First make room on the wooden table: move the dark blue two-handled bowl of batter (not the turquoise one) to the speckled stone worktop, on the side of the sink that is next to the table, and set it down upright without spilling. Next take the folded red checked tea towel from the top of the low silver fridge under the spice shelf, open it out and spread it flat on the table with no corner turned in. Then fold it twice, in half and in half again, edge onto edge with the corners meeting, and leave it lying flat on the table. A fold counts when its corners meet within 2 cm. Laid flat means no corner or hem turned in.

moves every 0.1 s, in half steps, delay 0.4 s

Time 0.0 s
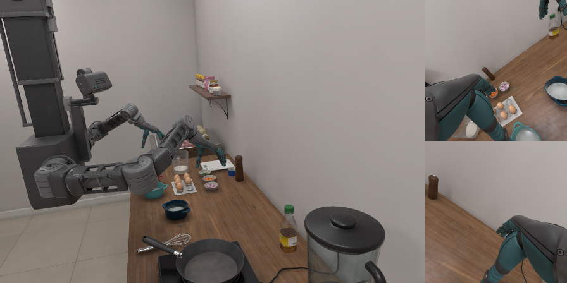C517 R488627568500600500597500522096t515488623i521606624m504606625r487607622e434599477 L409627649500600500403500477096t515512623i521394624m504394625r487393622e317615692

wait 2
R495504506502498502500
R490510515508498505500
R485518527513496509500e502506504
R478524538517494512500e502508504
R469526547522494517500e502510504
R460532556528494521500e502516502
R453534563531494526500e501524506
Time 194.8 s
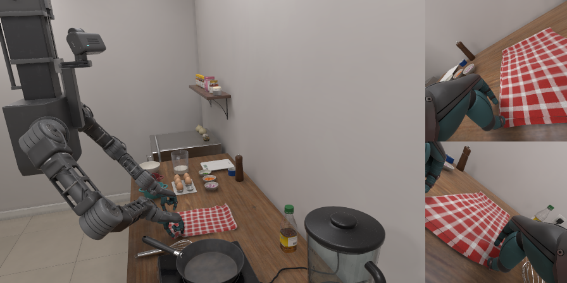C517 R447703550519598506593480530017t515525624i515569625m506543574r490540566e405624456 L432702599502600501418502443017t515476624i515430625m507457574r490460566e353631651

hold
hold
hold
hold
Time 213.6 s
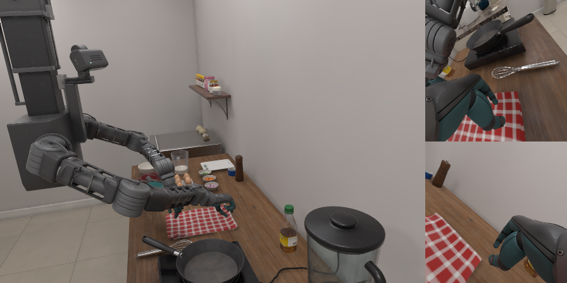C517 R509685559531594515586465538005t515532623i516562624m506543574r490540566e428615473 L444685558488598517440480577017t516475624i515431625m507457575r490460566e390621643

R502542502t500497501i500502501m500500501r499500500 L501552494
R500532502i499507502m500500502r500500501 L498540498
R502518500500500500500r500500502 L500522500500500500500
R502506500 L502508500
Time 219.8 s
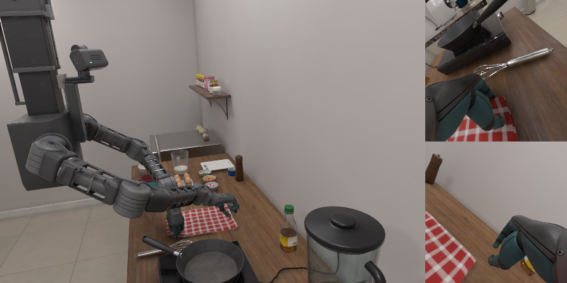C517 R508681552531593518581464545008t515530625i515563626m506543575r490540566e426611459 L443704551488597521450476583017t516475624i515431625m507457574r490460566e389628635

R452478444502460500500t500498500i500502500
R448488444502460500500
R446496446502460500500t500498500i500503500
R444498446502460500500
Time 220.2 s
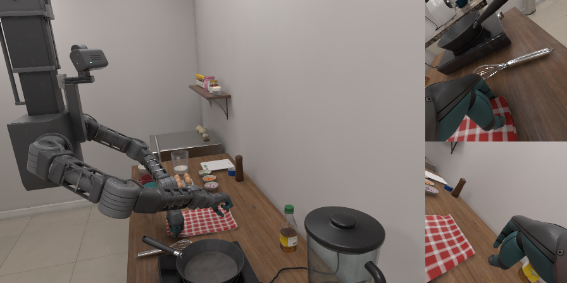C517 R500673541527593527565462566009t515530625i515564626m506543575r490540566e423598444 L443704551488597520450476583016t516475624i515431625m507457574r490460566e389628635

R443500448504460500500t500498500i499503500e483466476 Li501497500
R443502448504460500500e481486474
R443504450502460500500t500498500e477500471 Le498504500
R447502452502462500500i500501500e475506473
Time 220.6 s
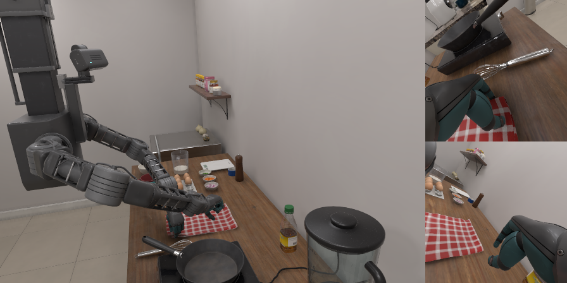C517 R490670531520592534547461579011t515528625i516565626m506543575r490540566e421587438 L443703551488597520450476583016t516475624i515431626m507457574r490460566e389628635

R452502457502466500500t500498500i500501500e477512475 Le496502498
R463502468502474502500e482516482 Li500497501
R476500479500482502500
R487502489 Li499497501
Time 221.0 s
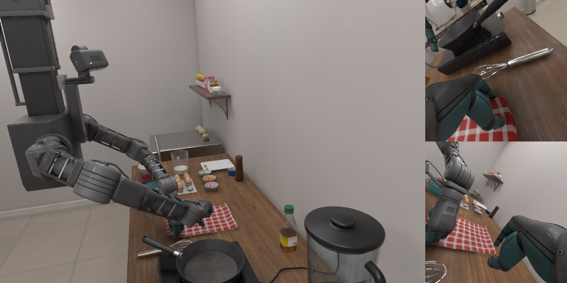C517 R479670521511591540523458588015t515526625i515568626m507543575r490540566e416584433 L443704552488597521450476583017t516475624i516431625m507457574r490460566e389629635

Li499497500
hold
hold
L497504494
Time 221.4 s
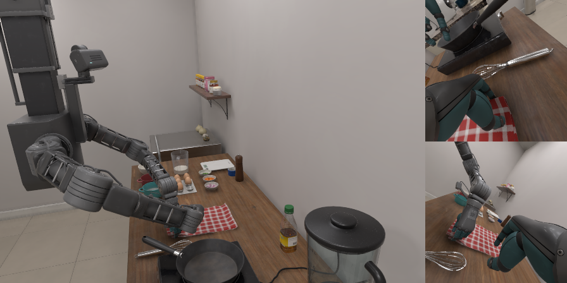C517 R470670514502591542506458590017t515524625i515569626m507543575r490540566e412586428 L443704552488597521450476583017t516475624i516431626m507457574r490460566e389629635

L497504488e505496489
L498502482e508496483
L500500478i500496501e508496481
L503496476
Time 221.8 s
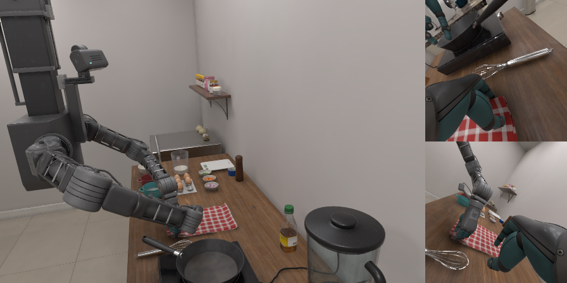C517 R470670513502591542506458591017t515524625i515569626m507543575r490540566e412586428 L443704551488597521450476583017t516475624i515431625m507457574r490460566e389629634

L506488479
L506470485
L505454494i500502500
L500446504
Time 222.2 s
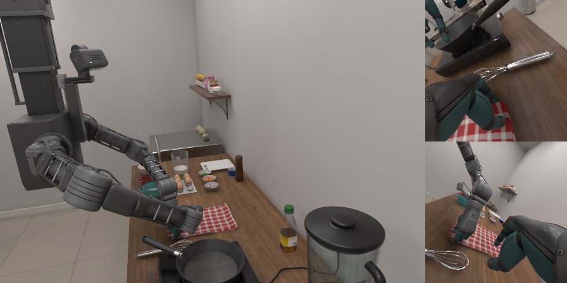C517 R470670513502591542506458591017t515524625i515569626m507543575r490540566e412585429 L443703547488597521450476583017t516475624i515430625m507457574r490460566e391628631

L496442516
L490442535
L484448551
L485460549
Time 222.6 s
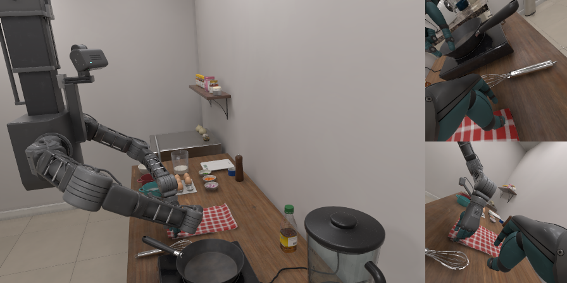C517 R470670513502591542506458591017t515524625i515569626m507543575r490540566e412585429 L444695546488597521450476583017t516475624i515429626m507457574r490460566e392626631

L488474537
L494486517
hold
L500500500
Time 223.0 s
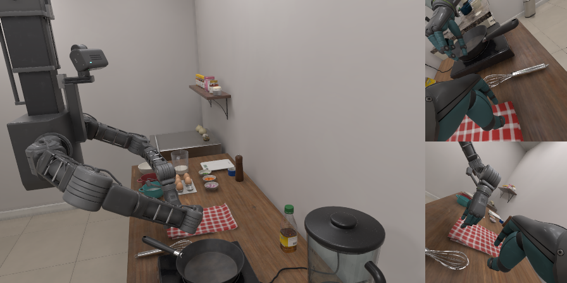C517 R470670513502591542506458591017t515524625i515569626m507543575r490540566e412585428 L441685553488597521450476583017t516475624i515430626m507457574r490460566e391622639

hold
L498502498
L495514493
L491530487e501508490
L486548478
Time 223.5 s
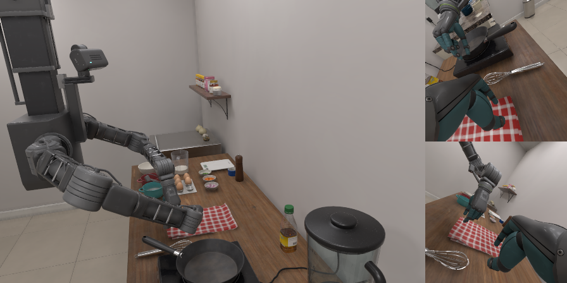C517 R470670513502591542506458591017t515524625i515569626m507543575r490540566e412585429 L440683556488597521450476583017t516475624i515430626m507457574r490460566e390621644

L485556474
L484554476
L490544485
L495536493
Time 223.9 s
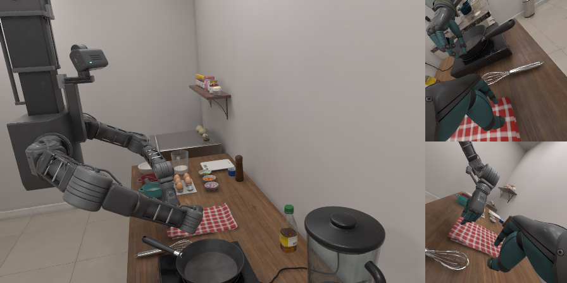C517 R470670513502591542506458591017t515524625i515569626m507543575r490540566e412586429 L439688554488597521450476583017t516475624i515430626m507457574r490460566e390622642

L498532498
L498530500
L498524500
L500514498
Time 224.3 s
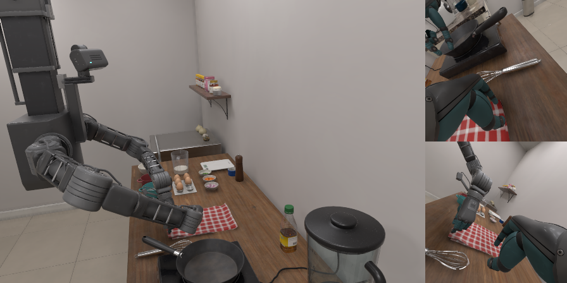C517 R470670513502591542506458591017t515524625i515569626m507543575r490540566e412585429 L436698550487597521450475583017t516475624i515430626m507457574r490460566e389627638

hold
hold
hold
hold
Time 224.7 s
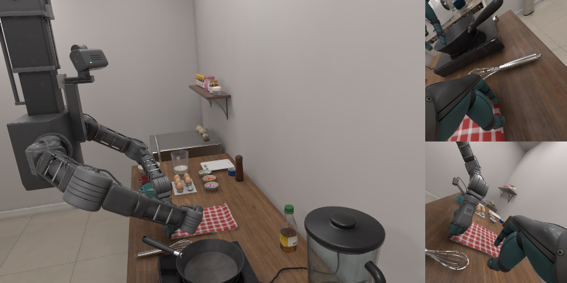C517 R470670513502591542506458591017t515524625i515569626m507543575r490540566e412586429 L436703550488597521450476583017t516475624i515430626m507457574r490460566e388629637

L500502500i500500499
hold
L500504500
Li499500500
L502504502
L504504502
L506502503
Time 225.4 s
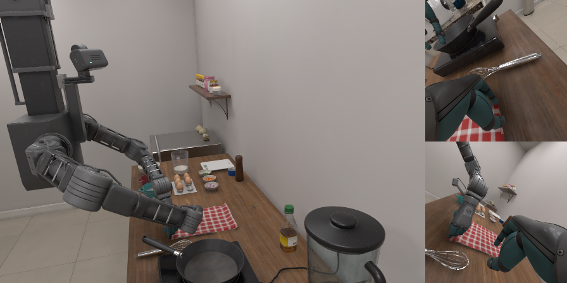C517 R470670513502591542506458591017t515524625i515569626m507543575r490540566e412586428 L436703550488597521450476583017t516475624i515431625m507457574r490460566e388629636

L506502503i500498501
hold
hold
Li499497501
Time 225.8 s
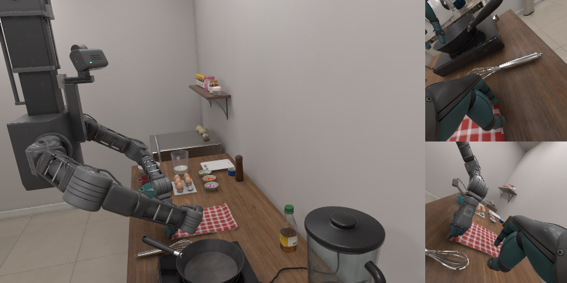C517 R470670513502591542506458591017t515524625i515569626m507543575r490540566e412586428 L437704550488597521450476583016t516475624i515432625m507457574r490460566e388629636

Li499496501
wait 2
L500486502i499495501
L500468502
L499450506500498500500i499498500
L498442516498494498500i500502499
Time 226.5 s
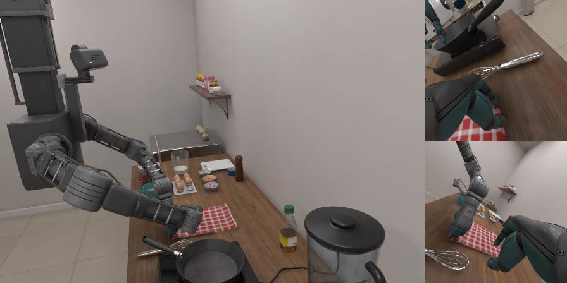C517 R470670513502591542506458591017t515524625i515569626m507543575r490540566e412586429 L437703550488597521450476583016t516475624i515433625m507457574r490460566e388629636

L492444537496484496500
L483452561494476495500
L476458576493470493500
L475462582491468493500t499501500i500499500
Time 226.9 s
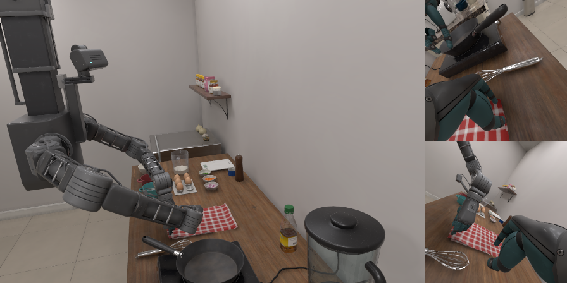C517 R470670513502591542506458591017t515524625i515569626m507543575r490540566e412586428 L437695552488597520449476583018t516475624i514429626m507457574r490460566e388626640

L475466584491466493500e435482583
L474468588491466493500t499503500i500497500
L474474592493466491500t500503500i500498500
L471480595495466491500t500506500i500495500
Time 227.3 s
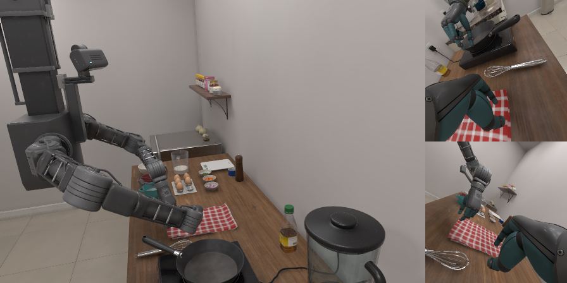C517 R470670513502591542506458591017t515524625i515569626m507543575r490540566e412586429 L433685565490599513433483572017t515475624i515430625m507457574r490460566e378624656

L469486599495466491500
L469490599495468491500t500505500i500495500
L472494593497470494500t500504500
L475496582497474494500t500504500i500497500
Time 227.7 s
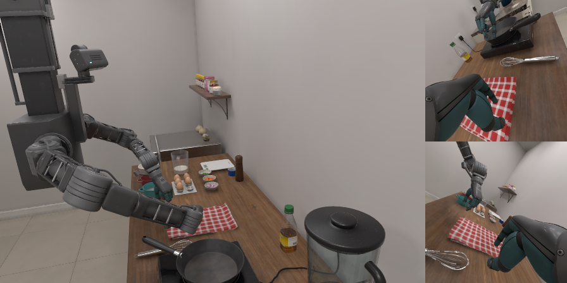C517 R470670513502591542506458591017t515524625i515569626m507543575r490540566e412586428 L427680584494600505416492554022t515479624i515427625m507457574r490460566e362620671

L483496561496480496500
L488498539498488498500
L494500519500494498500
hold
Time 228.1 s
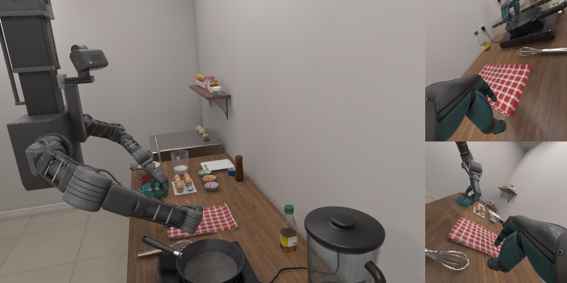C517 R470670513502591542506458591017t515524625i515569626m507543575r490540566e412586428 L422678601498600502407497537030t515484624i515422625m507457574r490460566e347614680

hold
hold
R494494503498504500500t500498500i500502500 L500494502500498500500t500501500i500498500
R485488508496512502500t500496500i500505500e478496480 L497486506t500503500i500496500
